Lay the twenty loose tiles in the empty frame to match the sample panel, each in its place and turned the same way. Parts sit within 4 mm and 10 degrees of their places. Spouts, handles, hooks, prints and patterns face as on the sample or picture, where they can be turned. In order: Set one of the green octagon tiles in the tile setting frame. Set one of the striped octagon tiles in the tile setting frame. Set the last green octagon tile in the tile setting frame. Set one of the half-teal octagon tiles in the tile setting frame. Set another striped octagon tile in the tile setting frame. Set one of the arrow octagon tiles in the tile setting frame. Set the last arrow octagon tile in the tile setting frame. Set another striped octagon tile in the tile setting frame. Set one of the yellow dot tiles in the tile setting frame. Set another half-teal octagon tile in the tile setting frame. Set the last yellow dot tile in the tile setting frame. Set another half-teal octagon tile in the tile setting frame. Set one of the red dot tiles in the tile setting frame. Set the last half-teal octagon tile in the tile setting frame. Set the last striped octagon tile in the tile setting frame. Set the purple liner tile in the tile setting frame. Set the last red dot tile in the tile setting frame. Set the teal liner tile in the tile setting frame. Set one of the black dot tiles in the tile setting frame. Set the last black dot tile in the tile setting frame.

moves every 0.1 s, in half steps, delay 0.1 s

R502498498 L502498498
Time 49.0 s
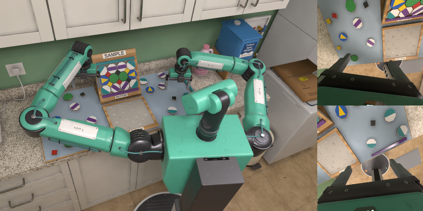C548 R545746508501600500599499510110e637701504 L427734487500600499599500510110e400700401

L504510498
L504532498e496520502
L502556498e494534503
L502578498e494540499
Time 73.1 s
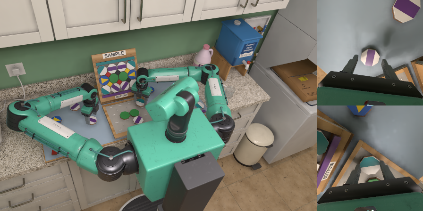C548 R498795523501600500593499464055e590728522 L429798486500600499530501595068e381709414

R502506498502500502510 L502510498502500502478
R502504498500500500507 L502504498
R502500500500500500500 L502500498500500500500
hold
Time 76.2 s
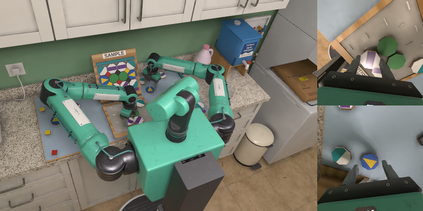C548 R513793558501600500581499442068e597727521 L481792483499600499536501593055e404704445

R500518498 L500512498
R500522498 L500516498
R500520498 L500514498
R500516496 L500510498
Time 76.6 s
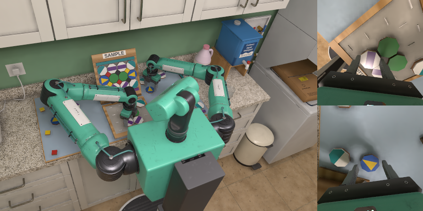C548 R513797558501600500581499441068e597729521 L481796483499600499536501593055e404706445

R500510496500500500478 L500506498502500500510
L500502498500500500507
R500500498
hold
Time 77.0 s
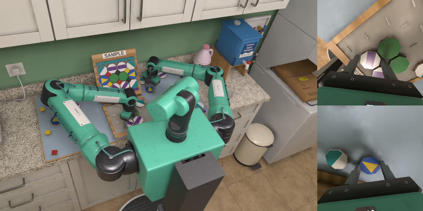C548 R513800558501600500581499441055e597730521 L481797483499600499536501593062e404707445

R500496498 L500496498
R500480496 L498480498
R501460492500498502500 L490464497502502500500
R504446467500486500500 L463458496502508500500e472476467
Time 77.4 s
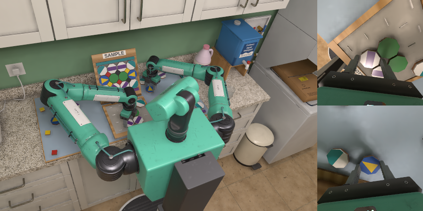C548 R512797558501600500581499441055e597729521 L480794483499600499536501593062e404706445

R507444439500472500500 L431460496500512500506e458476449
R503458421500456500500 L403472496500514500500
R500478413500444500500e516486498 L389488495500516500500
R494490418500440498500 L383496498500518500500
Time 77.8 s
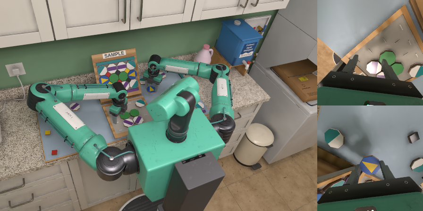C548 R514788544500600500593500464055e603725521 L464787483500600500545500589068e395701434

R493496426498438498500 L381498498500518500500
R492500434498438500500 L383500496500516500500e457506425
R489498439500440500500 L385500496500516502500
R487498445500440500500 L385498498500518502500
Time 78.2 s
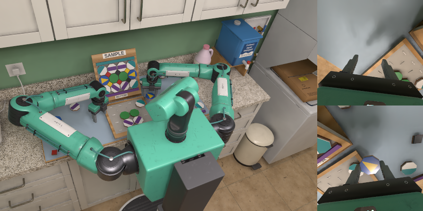C548 R511787528501600500599499515055e603723521 L435787482500600500557500582068e381704412

R486498449500440500500 L385498498500518502500
R484502452500438500500 L385498498500516502500
R484504454500438500500 L385498498500516502500e485508456
R485506458498440500500 L387498497500516500500e490506467
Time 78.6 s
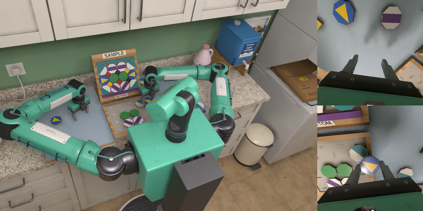C548 R508788518501600500584499554055e601724521 L413788482500600499566500575068e376706402

R485506461498442500500 L389498499500516500500e490510469
R486508467500448500500 L401504498500516502500e494512481
R489510473500454500500 L415510498500514502500
R494512481500462500500 L435516498500510502500
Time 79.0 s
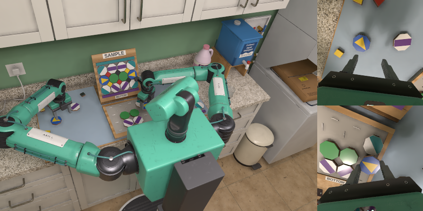C548 R504790510501600500552500586055e596725522 L387789482501600499576500566068e374709393

R497512488500472500500 L451518498500508502500
R499508494500480500500 L472518499
R502504498500488500500 L490514499500502500500
L500506500500502500500
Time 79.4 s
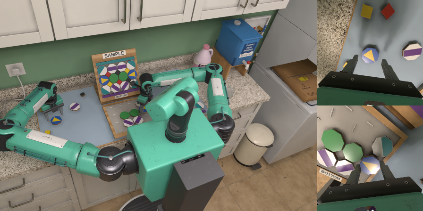C548 R503792509501600499537500593055e594726522 L379793482501600499578500562068e373711393

R504500498
hold
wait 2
R502498500
R502498500500498502500
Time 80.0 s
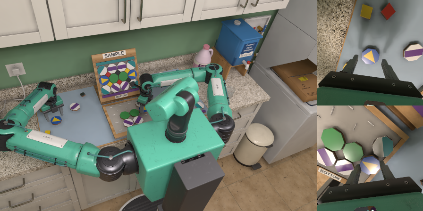C548 R503792508501600499537500593055e594726522 L380794482501600499578500562068e373712393

R504498502 L506496499
R504498500500500500500
hold
hold
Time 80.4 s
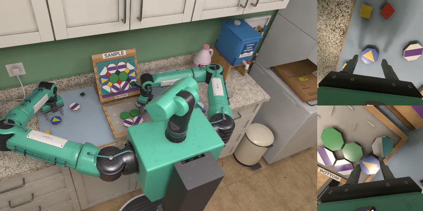C548 R504792509501600499536500593055e595726522 L380793482501600499578500562068e374711393

hold
R502506500 L502508498
R502512500 L502518498500498502500
R502514500 L502522500
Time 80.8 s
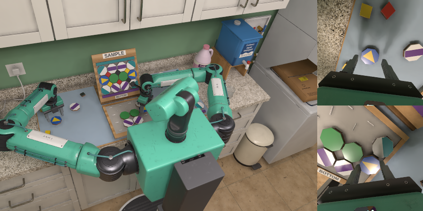C548 R504794509501600499536500593055e595727522 L380796482500600499578501562068e373712393

R502514500 L504520500
R504510498 L504516500
R504506498502500500510 L502510498500500500478
R502502500502500500507
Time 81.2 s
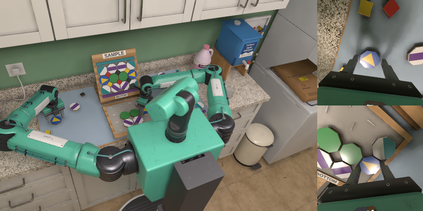C548 R504797509501600500536500593065e594728522 L380800482500600499578501563068e374714394

hold
hold
R504496498 L502494500e503492510
R504478500500502502500e500486500 L504478500500498500500
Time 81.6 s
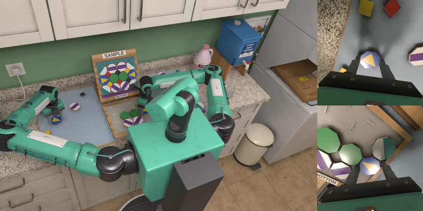C548 R504797509501600500536500593062e594728522 L380800482500600499578501563055e374714394

R507462509500508502500 L512458501500496500500
R517456538500520500500 L541442503500490500500
R527464571500530500506 L575444505500484500500
R534474597500538500500 L602460512500482500500
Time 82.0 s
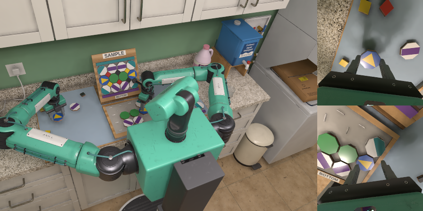C548 R505789514501600500546500589065e597724522 L385791482500600499574500567055e374710394

R541488610500544500500 L620482512500480500500
R542496614500544500500 L626492513500480500500e519488556
R540498614500544500500 L626496511500480500500e524484564
R540498614500544500500 L626496511500478498500e526488567
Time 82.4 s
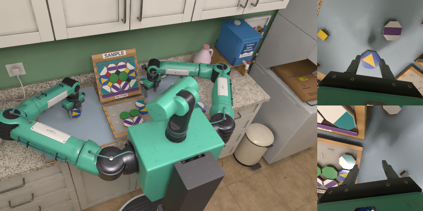C548 R515787542501600499575500567068e605723521 L414787486499600499562501579055e378705405

R540498612502544500500 L624498511500478498500e531492573
R540500612502544500500 L624498511500478500500e535492576
R540500614502544500500 L624498511500480500500e542494580
R540498614502544500500 L614502510500480498500e543496575
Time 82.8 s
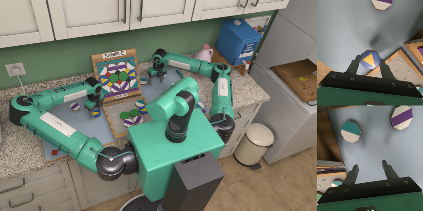C548 R523787567501600499592500538068e603724521 L441787489499600499548502588055e385703421

R537500610502542500500 L600506508502482498500e545500569
R532502599502538500500 L579512507502486500500
R528508585502536500500 L561516503500490500500
R522516566502528500500 L536518500500492498500
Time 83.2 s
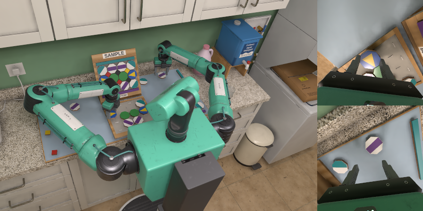C548 R531788590500600499600500509068e594725522 L459790491499600499538501592055e394703434

R516520548502522500500 L516516498
R507520527502516500500 L504508498
R501516510502508500500 L502500498
R502508502502504500500
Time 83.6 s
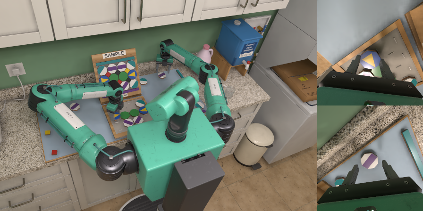C548 R533793597500600499600500497068e588727522 L462793491500600499536501593055e395705435

hold
L500498498
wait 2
R500498496
R497498494
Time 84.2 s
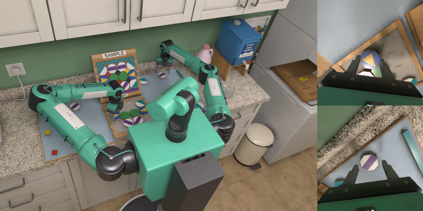C548 R533793598500600499600500496068e588728522 L462793491500600499537501593055e395705435

R497496494 L498500496
R497496494
hold
hold
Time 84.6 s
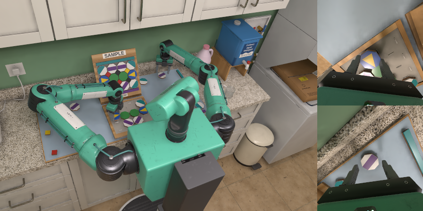C548 R533793597500600499600500496068e588728522 L461793491500600499537501593055e395705435

hold
R500508496 L500504498
R500518496 L500512498
R500522496 L500514498500498502500
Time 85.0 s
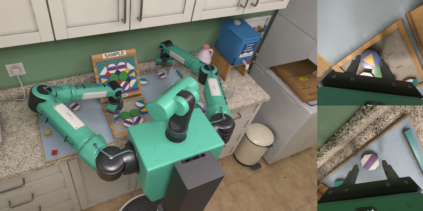C548 R533795597500600499600500496068e587729522 L461794491500600499537501593055e395706435

R500520496 L500514498
R500516496 L500510498
R502510496500502500478 L500506498502500500510
L500502498502500500507
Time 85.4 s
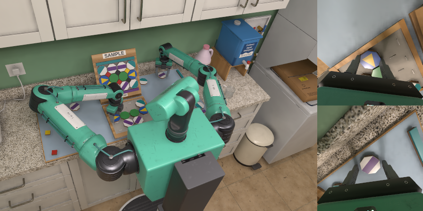C548 R533799597500600499600500496068e587731522 L461797491499600499536501593055e395707436

hold
R500498498
R500494498 L500494498
R500480496 L500478496
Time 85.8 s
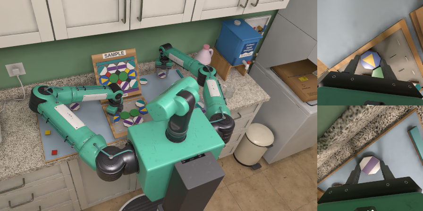C548 R533800597500600499600500495055e587731522 L461797491499600500536501593062e395707436

R499460490 L491462495500498500500e495478489
R500446466502504500500 L462456484500492500500e478474464
R497444438500508500500 L430460472500486500475e461482440
R491456408500508500500 L405474461500482500500e450494421
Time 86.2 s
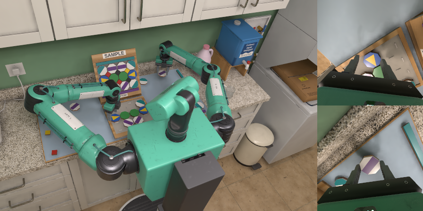C548 R532790591500600500600500492055e595726522 L453789488499600500530501595050e390702428

R483474389500510500500e560482493 L390488459500480500500e447502410
R474490384498510500500e545488493 L384498458500480500500e453510409
R468498385498510500500 L384500460500480500500e459510408
R460500386498512500500 L386500459500480500500e465514410
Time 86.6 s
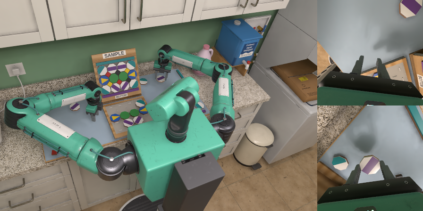C548 R527787567501600501599499485055e607723520 L429787479500600500516500599037e379703406

R454498389498512500500 L388498457498480500500e472516415
R445498394498510500500 L388498459498480500500e478512420
R437498399498510500500 L386498459500480500500
R432500405498510500500 L388498459500480502500
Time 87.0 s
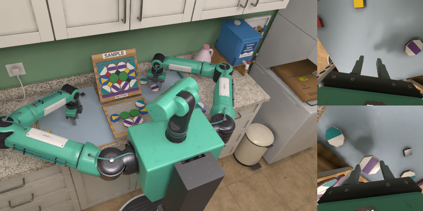C548 R516787544501600500597499477055e605722520 L404787470501600499501501600037e373706387

R427498408500510500500 L391500461500480502500
R421498415500510500500 L401504464500482502500e496510450
R418498425500510502500 L414508468500484500500
R424502437498508502500 L433514476500488500500
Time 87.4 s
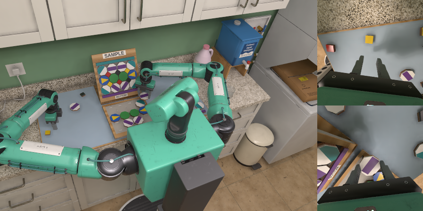C548 R501787528501600500595499470055e595723522 L384789463500600499488501599037e372709375

R431508448498508500500e425502499 L453520481500490502500
R445514460500506500500 L474518489500494502500e500506500
R460518471500504502500e455508497 L489514495500496502500
R478518485500504502500e471512497 L500510496
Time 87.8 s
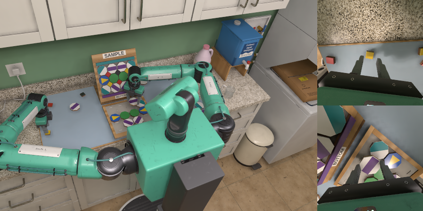C548 R485791517501600500594499465055e577725522 L374794460500600499481501598037e371712371

R489508493e484506498 L502496500
hold
hold
R502498500
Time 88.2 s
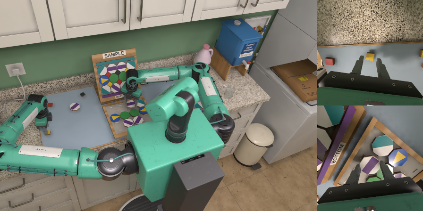C548 R484792516501600500593499464055e576726522 L374794460500600499481501598037e371711371

hold
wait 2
R506498499 L504496500
R506498501 L506496501
R506498501
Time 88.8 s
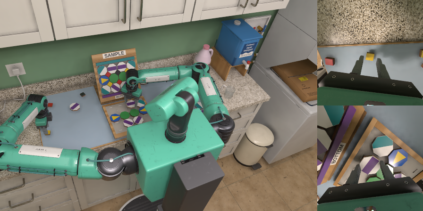C548 R484792516501600500593499464055e576726522 L374794460500600499481501598037e371711371

hold
hold
R502504498 L502506498
R502512498 L502516498500502500500
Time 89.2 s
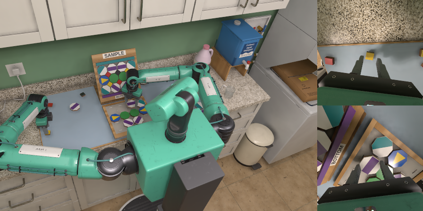C548 R484793516501600500593499464055e576726522 L374794460500600499481501598037e371711371

R502516498 L502520498
R502514500 L502518500
R504510500 L502514500
R504506498500500500510 L504510498500500500478
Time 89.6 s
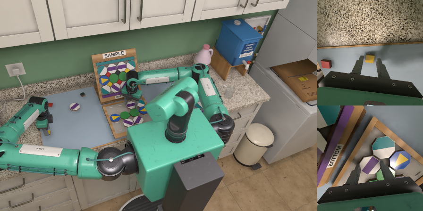C548 R484796516501600500593499464055e576727522 L374798460500600499482501598037e371712372

R502502498500500500507
hold
hold
R504496500 L502494500
R504480500500504500500 L502478500500502500500
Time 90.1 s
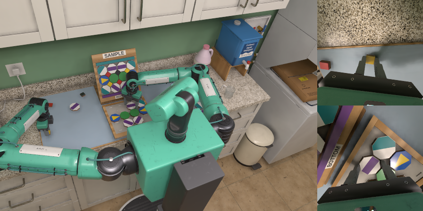C548 R484797516501600500593499464062e576728522 L374799460500600499482501598024e371713372

R510464501500510500500 L508460503
R538458501500524500500 L534448512500506500500
R571460506500540500506 L563448525500510500500
R596472513500552500500 L591460537500512500500
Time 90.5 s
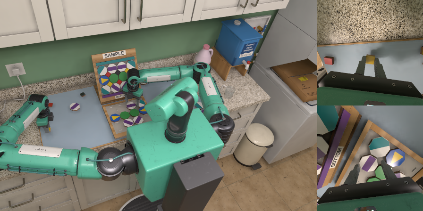C548 R489790517501600500588499452062e584724522 L379791462500600499486501599024e372710374

R608488513500560500500 L606480544498514500500e506476570
R612496513500562500500 L610492547500514500500e512476585
R612498513500560500500 L610496547500514500500e514482587
R614498512500560500500 L610498547500514500500e519488592
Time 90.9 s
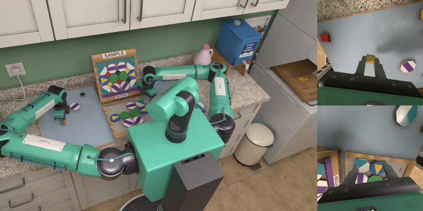C548 R509787519501600500563499422068e602723521 L398787471500600499494501600024e373706385

R614498510500562500500 L610498547502514500500e526486596
R614500510500562500500 L610498547502514500500
R612500513500560500500 L610498547500514500500
R612500513498560500500 L610498547500514498500e544492599
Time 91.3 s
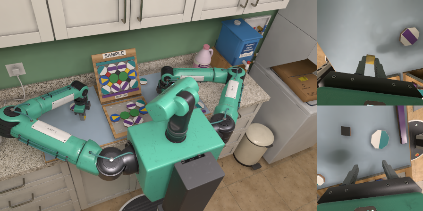C548 R537787522500600500515500401068e632723511 L425787483499600499506501600024e380703410

R612498513498560498500 L610498545500514498500
R612498511500560498500e586492441 L608496545502512500500
R612498511500560500500 L608498545502514500500
R610498511500560500500 L608500545500514500500e567502591
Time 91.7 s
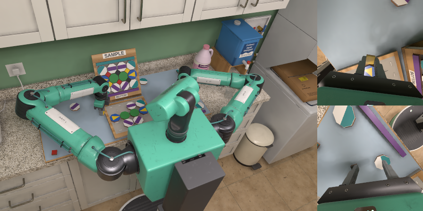C548 R562788525500600499469499405068e653722497 L449787493499600499516501599024e392702431

R608500511500558498500 L608498545500514500500e573502588
R596504511500552498500 L606498548502514500500e576508581
R582510508500546498500 L604500546502514498500e577510573
R563516505500538500500 L593502539502512498500e574514564
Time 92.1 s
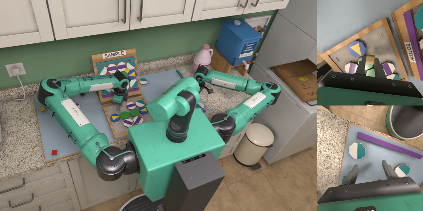C548 R584788528500600499433499426068e666722482 L473787504499600499527502596024e409703449

R545518503502530500500 L583504534502510500500e567516552
R526518501502520498500 L566510526502508500500e557514541
R512514501500512498500 L549516518500508498500
R502508498500506500500 L527516511
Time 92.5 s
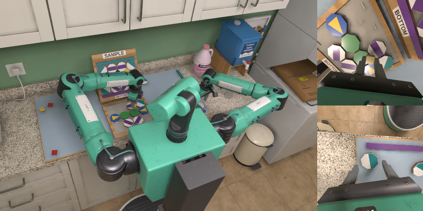C548 R593792529500600499420500440068e669723478 L489789511499600499533501594024e419705456

L513514505500502500500
L504508500
hold
R500496498 L498498498502500500500
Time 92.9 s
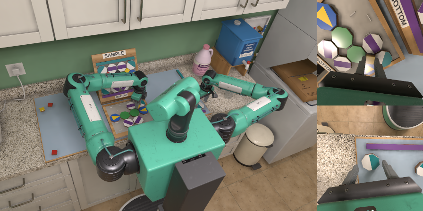C548 R593794529500600499419500442068e669723478 L493792513499600499536501593024e423707459

hold
hold
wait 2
R496498497 L498498496
R494498497 L495498495
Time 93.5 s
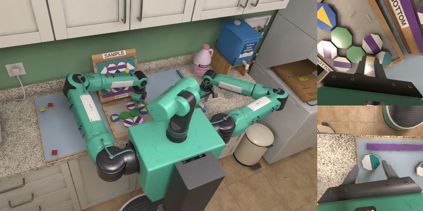C548 R593793529500600499419500442068e669723478 L493792513499600499536501593024e423707459

hold
hold
hold
R500508496 L500504498
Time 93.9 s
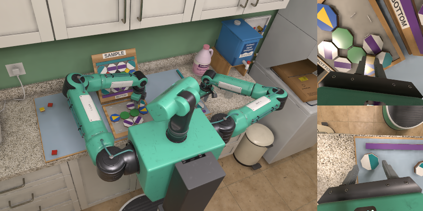C548 R592794529500600499419500442068e669723478 L492792513499600499536501593024e423707459

R500518496 L500508498
R500522498 L500510498
R500520498 L498510498
R500514498 L498508496
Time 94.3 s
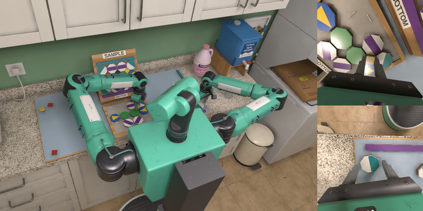C548 R592798529500600499419500442068e668723479 L492794513499600499536501593024e423709459

R500508496500500500478 L500504496500500500510
R498504496 L500502496500500500505
hold
hold
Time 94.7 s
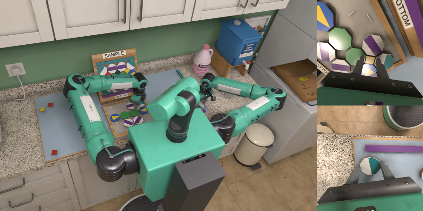C548 R592800529500600499419500442055e668724479 L492795513499600499536501593031e423709459

R498496498 L498494498
R498480496 L496478498
R491458495500498500500 L485462496500496500500
R466444482500492500500 L451462492500490500500e467474476
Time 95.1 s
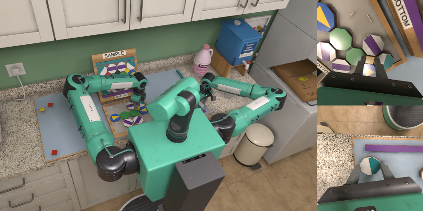C548 R592797529500600499419499442055e668723479 L492793513499600499536501593029e421707458

R436444469502488500500 L416470490500484500508e447478462
R406460459502488500500 L390482487500478500500e432490450
R392480455500486500500 L378492487500476500500e429496444
R387492451498484500500 L376498487500476500500e433498442
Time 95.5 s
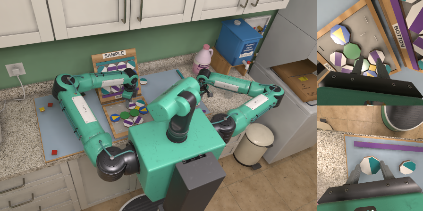C548 R577788522500600500424500435055e660723489 L472787511499600499522501597037e407704447

R387496449500486500500 L378500487500478500500e439504443
R387498447500486500500 L378498487500478500500e442504440
R385498449500486500500 L376498487500476500500e449504442
R385498449500486502500 L376498487500476500500e455506445
